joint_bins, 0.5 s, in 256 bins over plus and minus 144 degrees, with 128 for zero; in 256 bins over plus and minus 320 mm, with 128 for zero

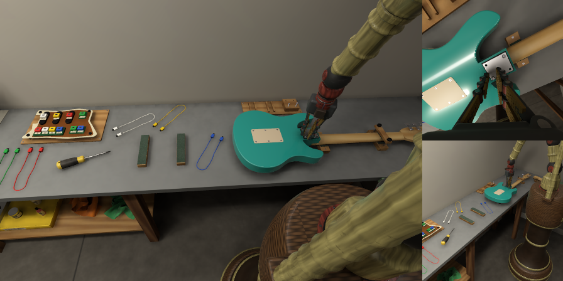R joints 12 20 43 95 0 22 -166, 511 -103 103, -1 0 -100, -43 -90 0, 18. Torso joints 392. Base. Camera -89 362 832, 62 -7 -78, -7 -100 3

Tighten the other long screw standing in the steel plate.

128 128 128 128 128 128 128 1 128 128 128 128
